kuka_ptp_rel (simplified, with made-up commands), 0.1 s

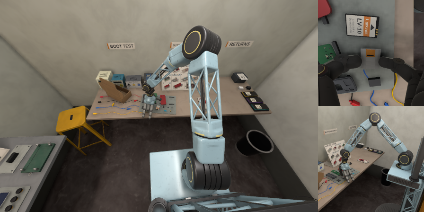R joints 6 47 33 110 -41 36 -105, 642 214 818, -1 1 -100, -93 37 2, 32, tips 0 -30 158, 30 124 158, 0 25 161, -30 124 158. Torso joints 495. Camera 15 196 1639, 61 -6 -79, -9 -100 0

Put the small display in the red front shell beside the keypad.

PTP_REL {A1 0.13, A2 -0.20, A3 0.18, A4 0.03, A5 0.15, A6 0.19, A7 -0.11}
GRIP(16.5)
SET_index({index_x 0.0, index_y -1.1, index_z 1.0})
SET_middle({middle_x 0.0, middle_y -1.0, middle_z -0.6})
SET_ring({ring_x 0.0, ring_y -1.1, ring_z 1.0})
